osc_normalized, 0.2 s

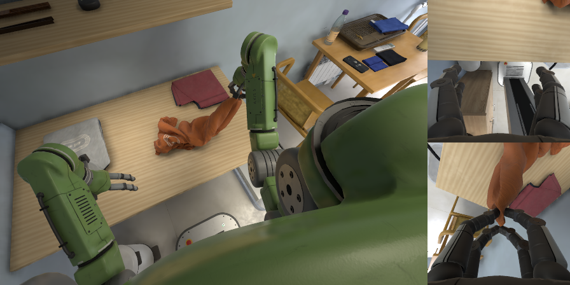R 514 -347 300, 32 -12 -94, 79 59 19, 2, tips 18 -3 147, 18 15 147, -18 4 147, -18 -4 147. L 364 223 229, 0 0 -100, 0 -100 0, 126, tips 18 74 147, 18 -74 147, -18 -74 147, -18 74 147. Base. Head -25 62. Camera 97 -25 835, 43 -21 -88, -43 -90 0

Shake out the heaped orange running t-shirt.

[-0.012, -0.003, 0.006, 0.000, 0.000, 0.000, 1.00, 0.000, 0.000, 0.000, 0.000, 0.000, 0.000, 0.000, 0.000, 0.000, 0.000, 0.000, 0.000, -0.009, -0.003, 0.004, 0.000, 0.000, 0.000, -1.00, 0.000, 0.000, 0.000, 0.000, 0.000, 0.000, 0.000, 0.000, 0.000, 0.000, 0.000, 0.000, 0.002, 0.001, 0.000, 0.000, 0.000]
